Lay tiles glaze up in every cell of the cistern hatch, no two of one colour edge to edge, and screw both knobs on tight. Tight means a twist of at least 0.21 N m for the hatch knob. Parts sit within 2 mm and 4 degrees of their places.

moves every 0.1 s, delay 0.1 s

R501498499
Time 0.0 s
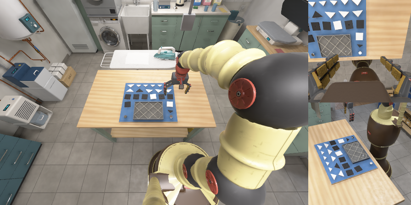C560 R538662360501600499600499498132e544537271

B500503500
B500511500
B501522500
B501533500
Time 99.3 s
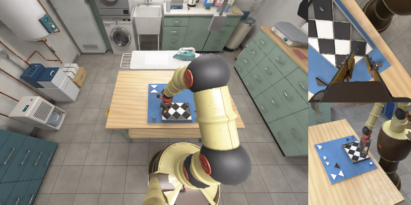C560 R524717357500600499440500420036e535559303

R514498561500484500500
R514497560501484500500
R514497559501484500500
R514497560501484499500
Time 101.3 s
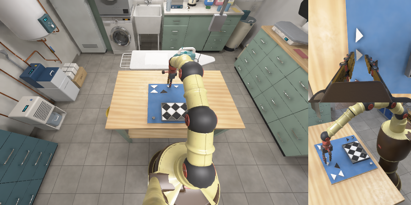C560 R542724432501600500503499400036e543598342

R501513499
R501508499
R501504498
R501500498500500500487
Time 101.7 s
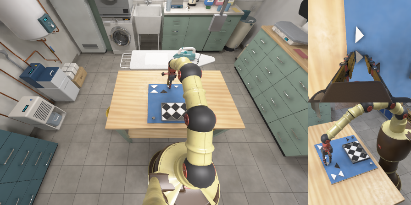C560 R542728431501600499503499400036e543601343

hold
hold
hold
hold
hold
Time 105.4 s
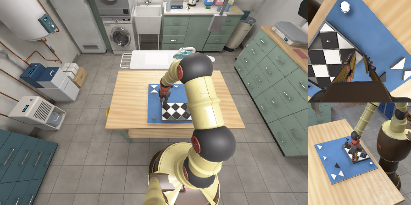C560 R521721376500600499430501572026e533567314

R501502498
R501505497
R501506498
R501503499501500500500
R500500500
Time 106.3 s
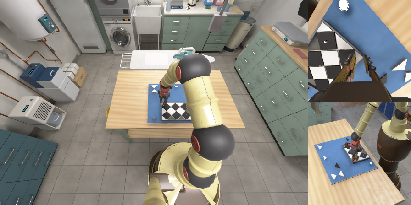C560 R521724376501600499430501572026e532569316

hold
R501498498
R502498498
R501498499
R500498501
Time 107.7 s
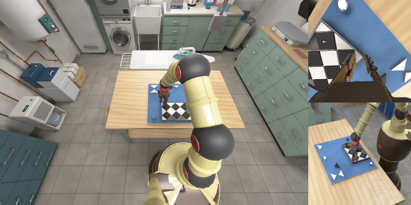C560 R520724377500600500430500572039e532569316

R502499498500500500500
hold
hold
hold
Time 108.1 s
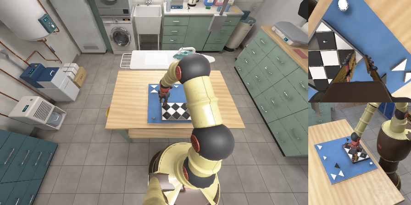C560 R521724377500600499430501572032e532569316

hold
R501491499
R500484501500500500512
R497481510500504500500
R493485520500508500500
R487491538500514500500
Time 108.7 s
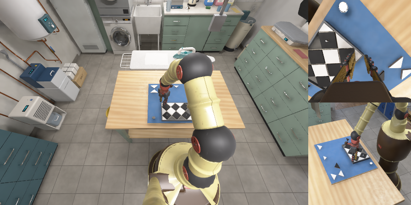C560 R520718380500600500433501574032e532567316

R482496554500520500500
R479499561500523500500
R479499561501523500500
R479497559501522501500
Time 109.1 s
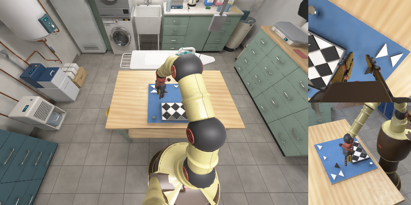C560 R512718402501600499456502590044e528579327

R480497557501522501500
R482500553501521500500
R485505545502518500500
R490509531502512500500
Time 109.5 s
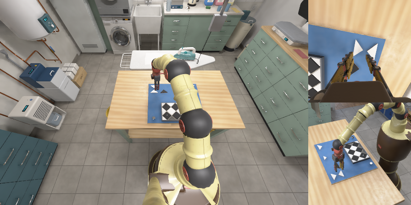C560 R504718425501600498486502599044e524595339

R495509518502507501500
R498505507
hold
R501498498
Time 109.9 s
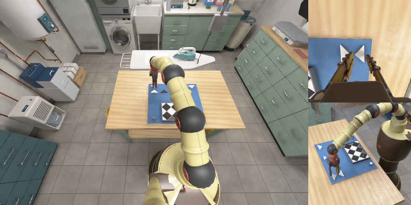C560 R502722432500600499495501600044e523601341

hold
R501500499500500500500
R501506499
R501512499
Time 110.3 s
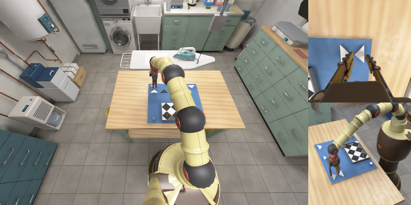C560 R502722432500600500495500600044e523602342

R501514498
R501511498
R501506499
R501502499501500500488
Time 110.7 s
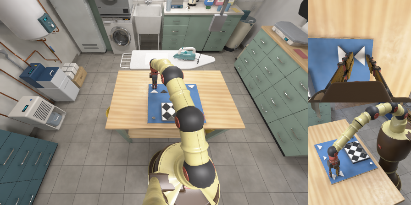C560 R502728432501600499495501600044e523605343

hold
hold
hold
hold
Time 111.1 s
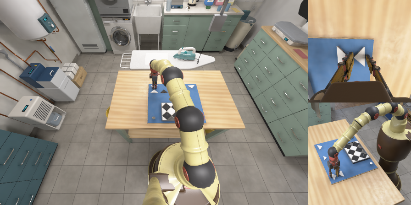C560 R502729432501600500495500600037e523605343

hold
hold
R501498499500500500494
R501496499
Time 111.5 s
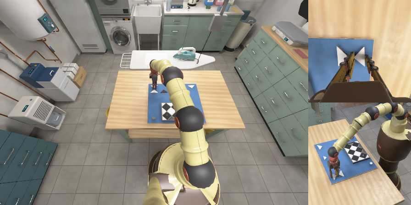C560 R502729432501600500495500600035e523605343

R501487498
R502477497
R508470491500504500500
R517471483500510500500
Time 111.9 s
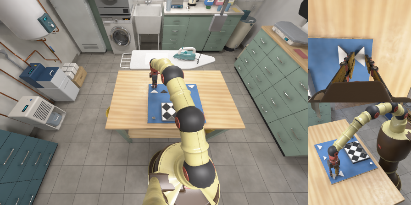C560 R503723431501600500495500600035e524599340

R530480472500518501500
R541491461499523501500
R546499456499526500500
R546499456499527499500
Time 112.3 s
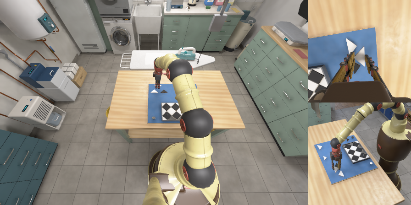C560 R515717419500600501522499598035e532584332

R545499456499527499500
R545498456499527500500
R546498456499527500500
R546498456499527500500
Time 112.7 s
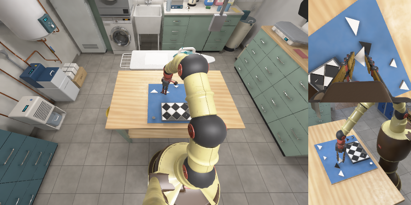C560 R533717401500600501558499582034e541573323

R546499456499527500500
R545499456499527499500
R545499456499527499500
R545499456499527499500
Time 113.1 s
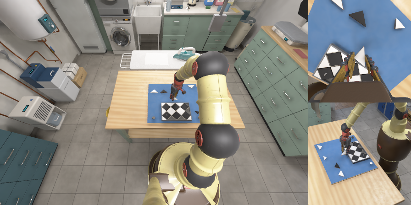C560 R551717383500600501585500553034e549565314

R546499456499527500500
R545499457499526500500
R541501460499524500500
R535504466499520499500
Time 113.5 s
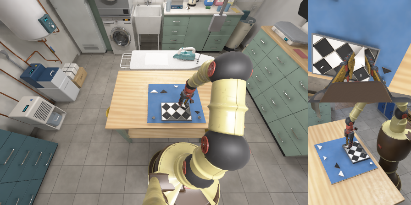C560 R569717365499600500598501518034e559561305

R524507477499514499500
R514508487499508499500
R505505495499504499500
R501501498
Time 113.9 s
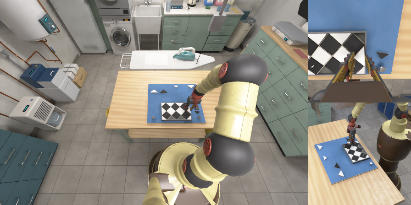C560 R577721357500600499600500499034e562562305

hold
hold
hold
hold
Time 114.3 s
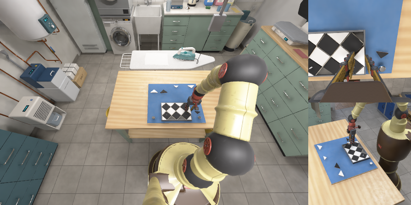C560 R577721357500600499600500499034e562561304

hold
hold
R498501499501501500500
R497504499501502500500
R498505499
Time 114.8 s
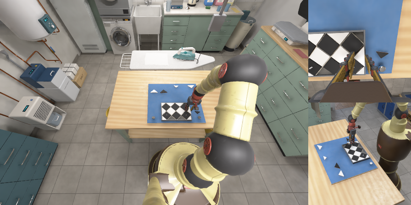C560 R577721357500600500600500498034e562562305

R500503499
R502501499
R503500499
hold
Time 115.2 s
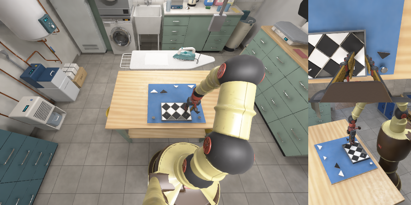C560 R577723357500600500600500497034e563563306

R501499499
hold
hold
R501499499500500500515
R501499499500500500506
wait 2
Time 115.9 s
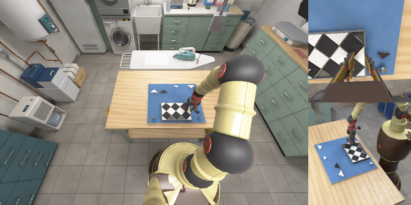C560 R577723357500600500600500497034e563563306

hold
hold
R499495499
R499488498
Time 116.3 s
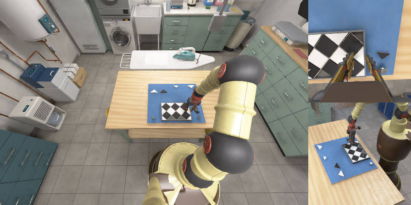C560 R577723357500600500600500497041e563563306

R498483504500503500495
R496483513500509500500
R493488528500517500500
R489494543500527500500
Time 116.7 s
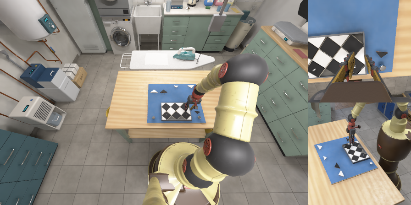C560 R576718361500600500599500488036e561561306

R487498554500533500500
R485499557500535500500
R485498555501536501500
R486497554501536501500
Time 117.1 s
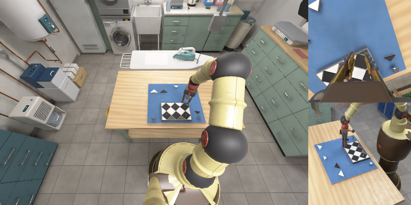C560 R571717382501600499583499445036e558569317

R486497555501535500500
R486498555501535500500
R486499556501536500500
R486498556501536500500
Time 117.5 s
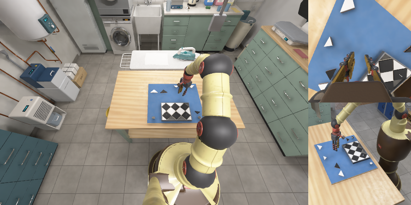C560 R566717406500600499546498411036e555580329

R487500552501533500500
R488503546502529500500
R492507534502523500500
R495509522502515500500
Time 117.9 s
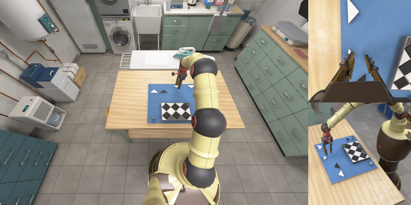C560 R561719427501600498502498400036e553593339

R498508510501508500500
hold
R501499500
hold
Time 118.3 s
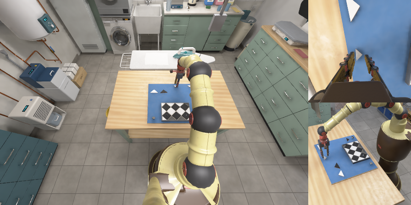C560 R560722431501600499491499400036e553597341

hold
hold
R500506499
R500513498
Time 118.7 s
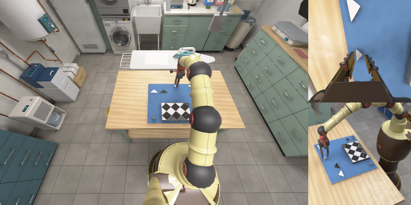C560 R560722431501600499491499400036e553598341

R500515498
R500511499
R500506498
R501502498501500500487
